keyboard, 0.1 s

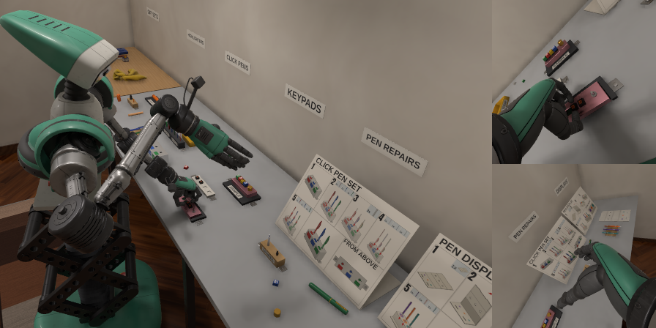R -4 511 883, 50 59 64, 67 20 -71, 96, tips 15 -12 123, 21 106 124, 4 106 125, -13 107 122, -28 104 102. L -172 903 1089, -1 100 1, -87 0 -50, 10, tips 18 -29 106, 18 -64 108, 7 -45 63, -10 -42 56, -22 -42 51. Base. Camera 919, 3 54 84, 100 -6 0

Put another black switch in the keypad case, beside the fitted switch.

L> d1 r3 s1 q1
